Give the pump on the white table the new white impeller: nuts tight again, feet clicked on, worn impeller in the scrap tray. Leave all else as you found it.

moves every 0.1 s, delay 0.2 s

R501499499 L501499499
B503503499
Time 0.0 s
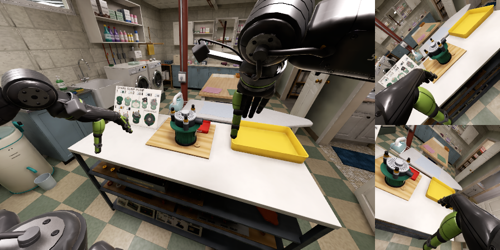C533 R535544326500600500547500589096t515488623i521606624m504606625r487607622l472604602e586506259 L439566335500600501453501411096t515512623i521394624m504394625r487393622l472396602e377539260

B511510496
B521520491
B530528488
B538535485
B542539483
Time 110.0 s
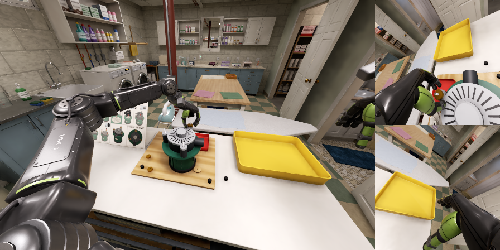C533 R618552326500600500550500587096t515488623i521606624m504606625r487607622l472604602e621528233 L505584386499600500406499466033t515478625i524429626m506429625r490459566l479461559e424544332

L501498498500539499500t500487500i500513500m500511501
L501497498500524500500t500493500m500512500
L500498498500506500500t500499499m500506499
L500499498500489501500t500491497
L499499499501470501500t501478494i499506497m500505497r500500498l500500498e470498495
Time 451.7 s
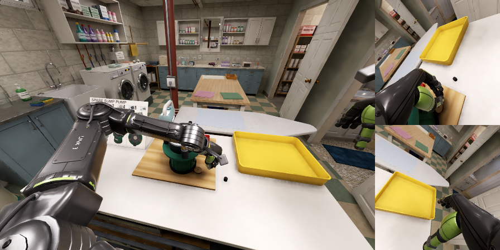C533 R618554325500600500550500587096t515488623i521606624m504606625r487607622l472604602e621529233 L526603341501600500426501433009t515466624i524443625m506441625r490458556l478458551e431548335

L476454506500496500500t502483494m500509496
L471459507500496500500
L466464508500496500500i498508497
L464474509499497500500e471499484
L466486508499497500500e474503485
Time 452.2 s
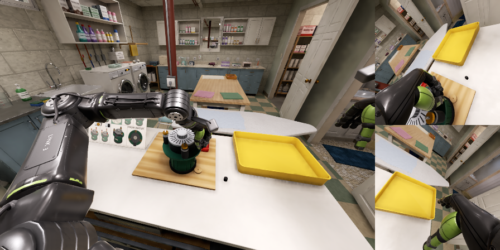C533 R618554326500600500550500587096t515488623i521606624m504606625r487607622l472604602e621529233 L514581344500600501431501428008t515465624i524444625m506441625r490457556l478458551e420539329

L475495506t501486495i499507497m500508497e482505489
L485500503500499501500t501489496i499506498m500506497e489503493
L493501501e496501497
Li498505498e499501500
Lm500506498
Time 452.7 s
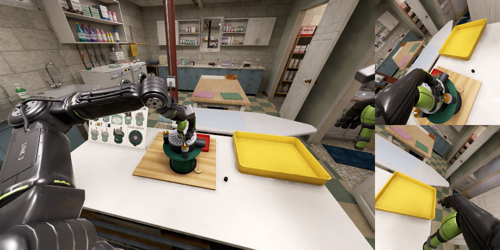C533 R618554326500600500550500587096t515488623i521606624m504606625r487607622l472604602e622529233 L499574348500600500434500425008t515466624i524444625m506441625r490457556l478458551e407540322

hold
hold
hold
hold
hold
L499503499502500502500
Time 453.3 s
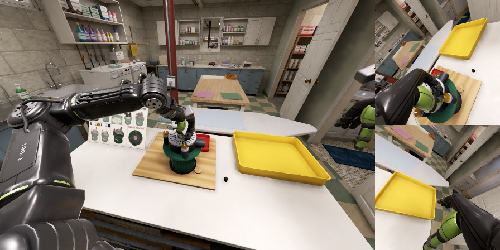C533 R618554326500600500550500587096t515488623i521606624m504606625r487607622l472604602e621529233 L499574348500600500434500425009t515466624i523443625m506441625r490457556l478458551e407541322

L498507499503500504500
L499508499502500504500
L500507499
L500507499501500501500
L499505499
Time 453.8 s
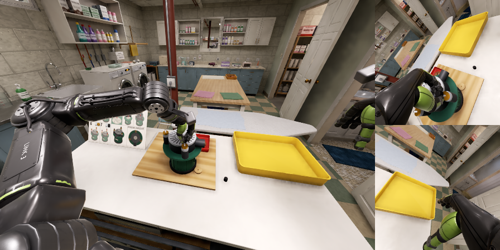C533 R618554326500600500550500587096t515488623i521606624m504606625r487607622l472604602e621529233 L498577348495600503434499425009t515466624i523443625m506441625r490457556l478458551e408541322

L499502498
hold
L500499499
hold
Lt501489497
L500501499t500490497i499505498
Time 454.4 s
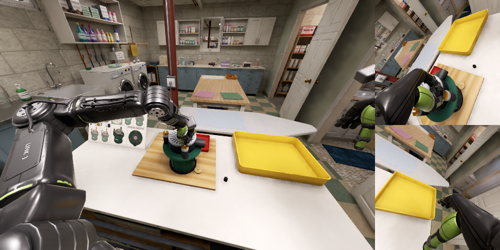C533 R618554326500600500550500587096t515488623i521606624m504606625r487607622l472604602e621529233 L498579348495600504434499424009t515466624i523443625m506441625r490457556l478458551e408541323

L500503499t500493498i500503499m500505498
Lt500497500i500501500m500502500
Lt500501500i500499500m500499500
Lt500503500i499497500m500497500
Lt500504500i500495500m500495500
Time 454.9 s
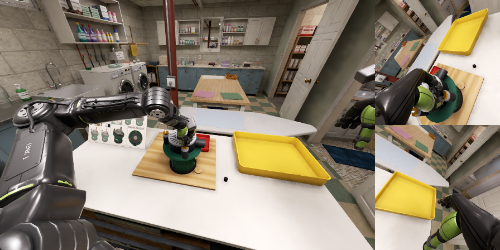C533 R618554326500600500550500587096t515488623i521606624m504606625r487607622l472604602e621529233 L498580348495600504434499424011t515467624i524443625m507440626r490457556l478458551e408542323

Lt500505500i500492500m500494500r500502504l500502503
Lt500502500i500494500m500496500l500501503
Lr500502507l501502505
Lr500500504l501501502
Lr500500502l500500502
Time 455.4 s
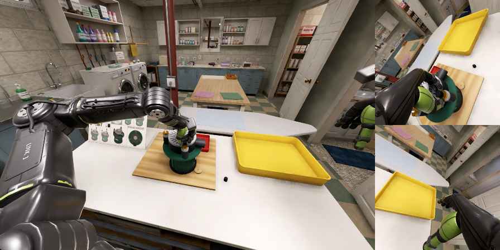C533 R618554326500600500550500587096t515488623i521606624m504606625r487607622l472604602e621529233 L498580348495600504434499425023t515472624i524435625m507434626r490459559l478459554e408542323

Lr500500502l500500502
hold
L499498499500500499500r500500502l500500502
L499494500498500497500r500500502l500500502
L498490501497500495500
L498489500498500496500r500501501
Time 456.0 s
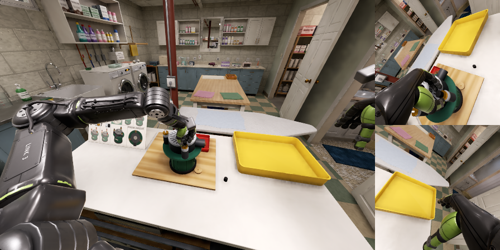C533 R618554326500600500550500587096t515488623i521606624m504606625r487607622l472604602e621529233 L498580348496600503434499425023t515472624i523434625m507434626r490459564l478460558e407542322

L499489499t500495500i500504500m500506499l501501501
L501492499
Li500504500m500506500
Lt500496500i500505500m500504500
L500499499t500496500m500505500
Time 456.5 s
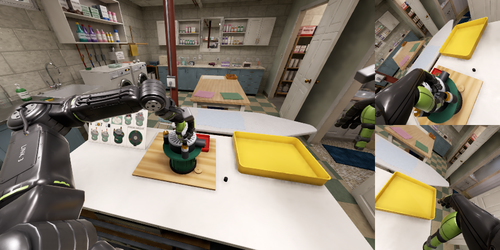C533 R618554326500600500550500587096t515488623i521606624m504606625r487607622l472604602e621529233 L498576349500600501434500425015t515468624i523438625m507439625r490460566l479461560e406542321

Lt500496500i500505500m500505500
Lt500496500i500505500m500505500
Lt500496500i500505500m500505500
L500500499t500496500i500505500m500504500
L500509499t500495500i500504500
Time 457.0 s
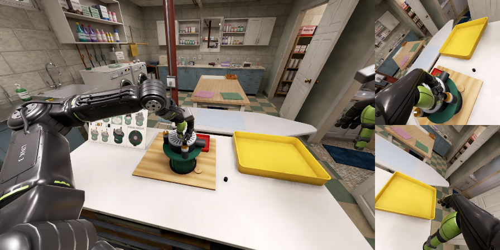C533 R618554326500600500550500587096t515488623i521606624m504606625r487607622l472604602e621529233 L498576349500600500434500425002t515462624i524445626m507446625r490460566l479461560e406542321

L499516499t500497499i500502499m500502499
L499514498t501492497i499504498m499503499r500499498l500499498
Lr500500497l500500497
L499512500498500501500
Lr500500497l500500498
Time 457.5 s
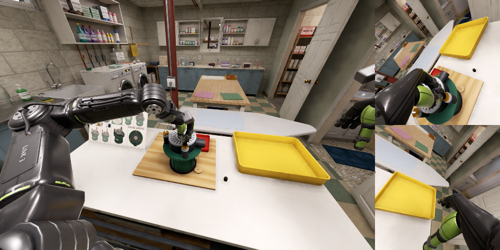C533 R618554326500600500550500587096t515488623i521606624m504606625r487607622l472604602e622529234 L499577350501600502434502425000t514459624i523450625m506450624r490460565l479461559e406543323

L498507500l500499498
L498502500
L499498500r499499498l500499498
L499494499t501493498i500501500
Lt501498499i500497500m501497500r500500501l501500500
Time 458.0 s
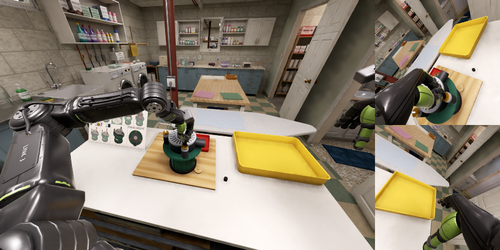C533 R618554326500600500550500587096t515488623i521606624m504606625r487607622l472604602e621529234 L498577349500600500434500425000t515460624i523450624m506452624r490460561l479460555e406543322

L498496498t500508500i501490501m501489501r500500504l500500502
Lt500514501i501485501m501484501r500501505l501501505
Li500487501m500486501r500500504l500501504
Lt500508500
Lt500503500r500500501
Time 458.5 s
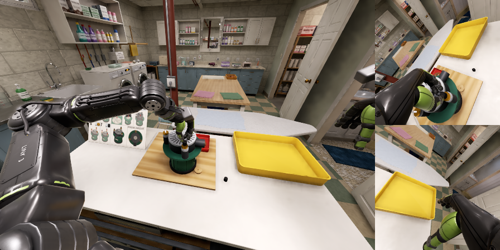C533 R618554326500600500550500587096t515488623i521606624m504606625r487607622l472604602e621529233 L498576349500600500434500425015t515468624i524438626m507438625r490460565l479460558e406542321

hold
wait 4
L500500499
L500504498
L500508498t500493500i500506500m500506500
L500510499
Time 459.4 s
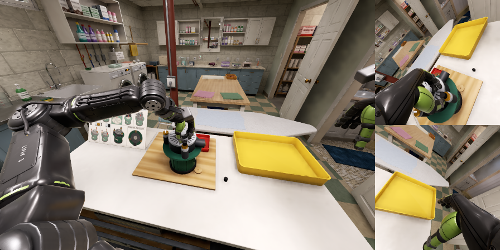C533 R618554326500600500550500587096t515488623i521606624m504606625r487607622l472604602e621529233 L498576349500600500434500425025t515473625i524434626m506433626r490460566l478461559e406542321

L499510499t500494500i500507500m500506500
L499506499t500499500i500507500m500506500
Li500507500m500506500
Lt500494499i500503499m500502499
Lt501487496i499504497m500504497r500500498l501500498
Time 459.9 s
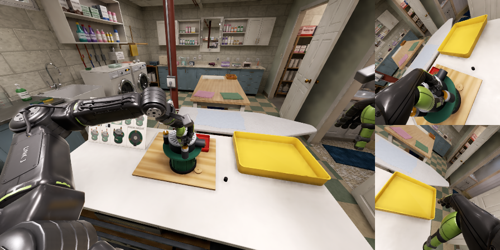C533 R618554326500600500550500587096t515488623i521606624m504606625r487607622l472604602e621529233 L498581349500600500434500425013t515468625i524441626m506440626r490460566l478461559e406544321

Lt502480493i498506496m499506496r500500497
Li498508497m499507496r500500497l501500497
L500497499i498509497m499508496r500500497
L500494500r500500497l501500498e500494499
Lr500500497l500500498e500494499
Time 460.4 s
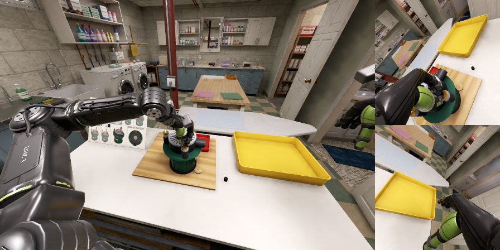C533 R618554326500600500550500587096t515488623i521606624m504606625r487607622l472604602e621529233 L498581349500600500434500425009t515465624i524442625m506441625r490460563l479461557e406544322

Lt501483494r500500497l500500498
L500495499
Lr500499497l500499498
Lt501487496i499507498m500506498r500499498
L501497499t500495499i500503499m500502499r500500501l501500500
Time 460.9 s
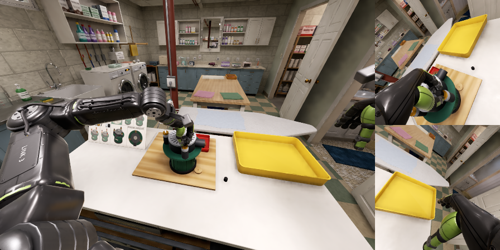C533 R618554326500600500550500587096t515488623i521606624m504606625r487607622l472604602e621529233 L498581349500600500434500425009t516466624i524442626m505441625r490460559l479461554e405543321

L501498499t500501500i500499500m500499500l500501501
L500499499t500503500i499496500m500496500
Lt500504499i500494500m500495500l500500501
Lt500509499i500489500m500490500r500500502l500500502
L500499498i500492500r500499503
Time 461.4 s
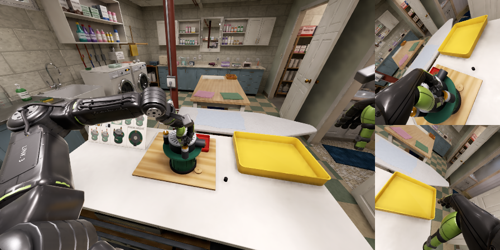C533 R618554326500600500550500587096t515488623i521606624m504606625r487607622l472604602e621529233 L498580349500600500434500425014t515469625i524440626m505440625r490460559l479461553e405543321

L500494498t500505500m501495500r500500504l500500502
L502490498t500501500r499499503l500500502
L513491498500499500500r500500502
L525497497500498500500r500500502l500500502
L535510497500497500500
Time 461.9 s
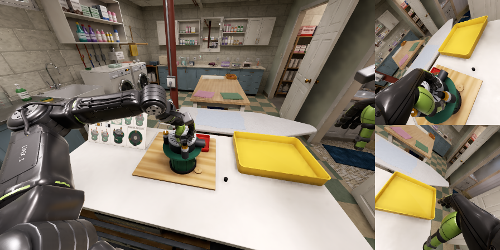C533 R618554326500600500550500587096t515488623i521606624m504606625r487607622l472604602e621529233 L498578349500600500434500424032t515477624i524430626m506430625r490460564l478461556e406542321

L541522497501497500500l501500502
L542529496501497500500r500500501
L539530496501497500500e543502517
L537533496500497500500e542505515
L535534496500497500500e542510513
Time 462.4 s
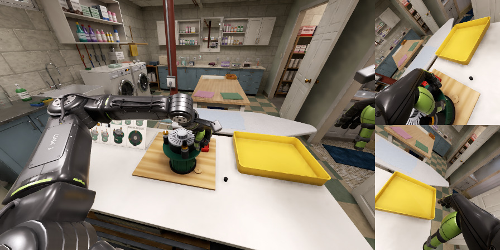C533 R618554326500600500550500587096t515488623i521606624m504606625r487607622l472604602e621529233 L517586348500600500438500421031t515477624i524430626m506430625r490460566l479461559e424540331

L533536497501497500500e540516511
L531538497501497499500e539518508
L529540498501497499500e536521506
L526541498501497500500e536522503
L519538498501497500500
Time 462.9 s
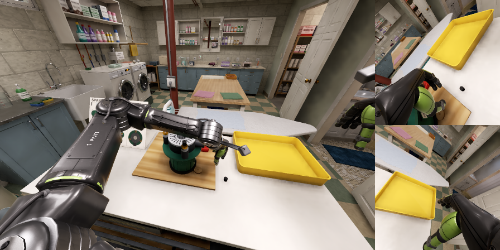C533 R618554325500600500550500587096t515488623i521606624m504606625r487607622l472604602e621529233 L537606346500600500443500418031t515477624i524430626m506430625r490460566l479461559e447546338

L512534498500497499500
L506523499
L501515499
L499507500501499500500
hold
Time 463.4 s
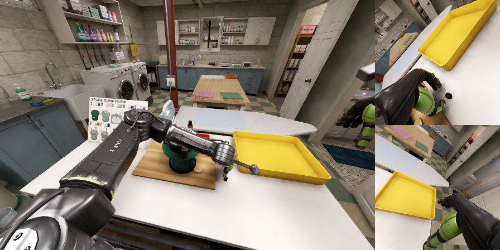C533 R618553325500600500550500587096t515488623i521606624m504606625r487607622l472604602e621528233 L547625345500600500447500415031t515477624i524430626m506430625r490460566l479461559e459556339

hold
hold
L501502498
L502507497500501499500
L501513497
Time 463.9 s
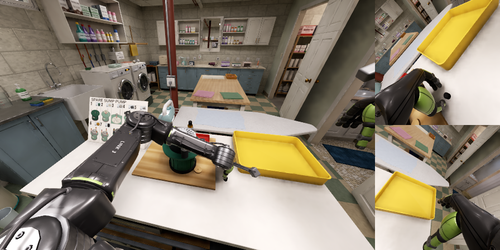C533 R618553325500600500550500587096t515488623i521606624m504606625r487607622l472604602e621529233 L547627345500600500448500415031t515477624i524430626m506430625r490460566l479461559e460557339

L500517498t500496500i500506499m500505500e505508499
L500515499
L499510500500500500500i500505500m500505500
L498505499t500497500i500504500m500505500
Lt500497500i500504500m500505500
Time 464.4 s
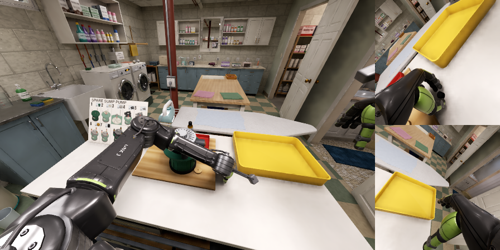C533 R618554325500600500550500587096t515488623i521606624m504606625r487607622l472604602e621529233 L548635345500600500447500415023t515473624i524435625m506435625r490460566l479461559e462562338

Li500505500m500505500
L499499500t499497500i500504500m500505500
Lt499497500i500504500m500505500
Lt500501500i500505500m500505500
Lt500501500m500500499
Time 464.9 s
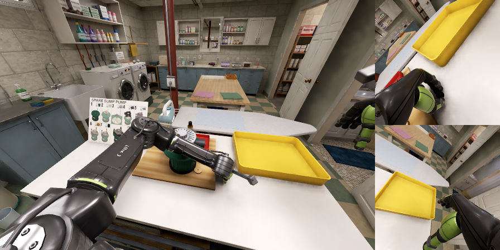C533 R618554325500600500550500587096t515488623i521606624m504606625r487607622l472604602e621529233 L548636345500600500447500415013t515470624i524442625m506442626r490460566l479461559e462563338

L499498499i500505500m500499499
L499493499t500497500i499500500m500502500
L499488499t501491498i499503499m500506499r500500499l500500499
L498485500t501487497i498504498m499507498r500500497l500500497
L499486500t501487497i499506498m499507497
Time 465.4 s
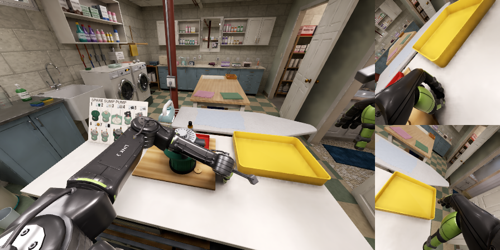C533 R618554325500600500550500587096t515488623i521606624m504606625r487607622l472604602e621529233 L548634344500600500447500415012t515472625i524445626m507443626r490460566l479461559e462562338

L499491500t501487496i499506497r500500497l501500497
Lr500500497l501499498
Lt500488496m500507496r500500497l501499498
Li498505498r500500497l500500498
L499498499
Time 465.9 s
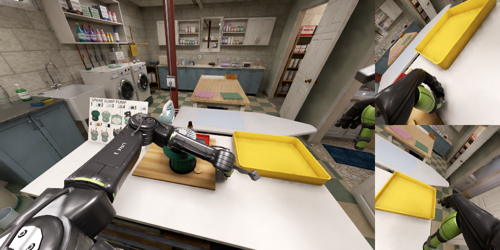C533 R618554325500600500550500587096t515488623i521606624m504606625r487607622l472604602e621529233 L548630345500600500447500415009t516469624i524446625m506444626r490460562l479460555e461560339

L499493499r500499497l500500498
L498485500
Re500501502 L497472501500499500500e496482500
L494460501r499499498l500499499e493475500
L489452503500498500500e488472499
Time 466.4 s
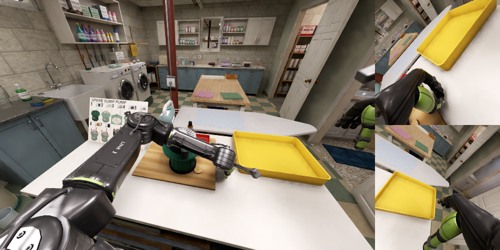C533 R618554325500600500550500587096t515488623i521606624m504606625r487607622l472604602e621529233 L548626345500600500448500415009t515469624i523446625m506444625r491459558l479460552e461558339

L484449505
L479449508499498500500t500486496i499506498m499508497r500498499l500499499
L474452510499498500500t500484495m499508496
L468456511t500482494i499507497m499509495
L463460513500498501500m500510495
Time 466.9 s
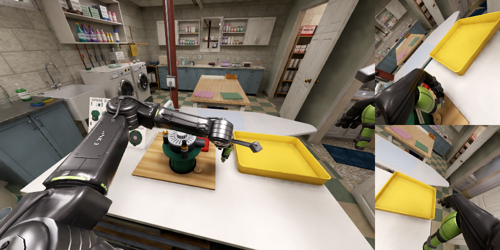C533 R618554325500600500550500587096t515488623i521606624m504606625r487607622l472604602e621529233 L540599348501600500450500413009t515469624i523446625m506444625r490457556l478458551e452544338

L460466514t501483495e463488491
L457469516500498500500i498506498e461492489
L455474517499498500500e459497487
L452478517499498500500
L451482518t500486496i499506498m499509496
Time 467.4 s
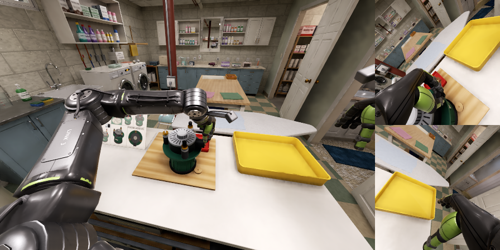C533 R618554325500600500550500587096t515488623i521606624m504606625r487607622l472604602e621529233 L519580356500600500453500412008t515469624i524446625m507444625r490457556l478458551e431537333

L450485518500498500500t500489497i499504499m499508497
L450489518
L451492518500498501500m500508496
L454497517
L460501514500499500500e477509483
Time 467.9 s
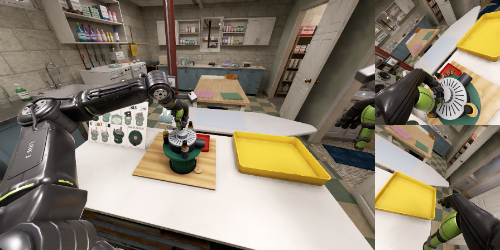C533 R618554325500600500550500587096t515488623i521606624m504606625r487607622l472604602e621529233 L494573366501600500456500410009t515469624i524446625m506444626r490457556l478458551e410541324

L472503509500499500500
L484504505i499504498
L494503502
hold
hold
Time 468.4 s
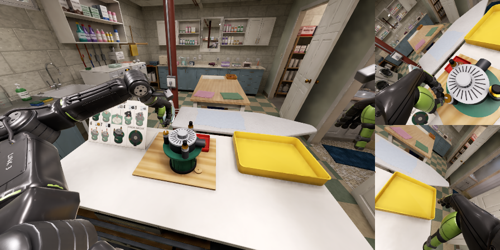C533 R618554326500600500550500587096t515488623i521606624m504606625r487607622l472604602e622529233 L475574373500600500458500409009t515469624i524446625m507444625r490457556l478458551e399546316

hold
hold
hold
L501498498
hold
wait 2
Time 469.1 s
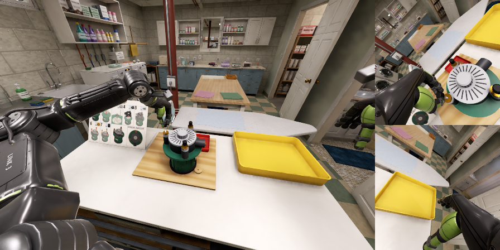C533 R618554326500600500550500587096t515488623i521606624m504606625r487607622l472604602e622529233 L475574373500600500458500409009t515469624i524446625m507444625r490457556l478458551e399546316

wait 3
L500503498503500502500
L501507496506500504500
L501508496505500503500
L500507497
L500506498
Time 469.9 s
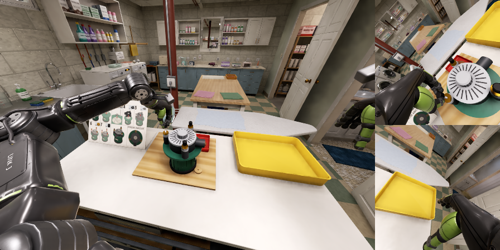C533 R618554326500600500550500587096t515488623i521606624m504606625r487607622l472604602e621529233 L476575373497600504458502409009t515469624i524446625m507444626r490457556l478458551e399546316

L500505499
hold
hold
hold
L500501498t500489497i499502499m499508496
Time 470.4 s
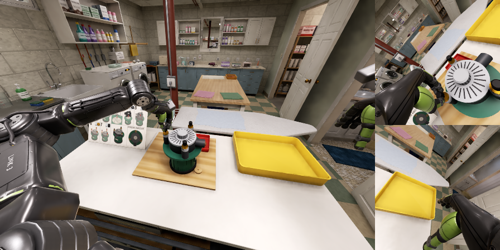C533 R618554326500600500550500587096t515488623i521606624m504606625r487607622l472604602e621529233 L476579373496600506458503409009t515470624i524446625m507444626r490457556l478458551e398547316

L500503498t500492498i500501500m499506497
Lt500497499i500501500m500502499
Lt500501500i500499500m500499500
Lt500503500i500497500m500497500
Lt500505500i500495500m500495500
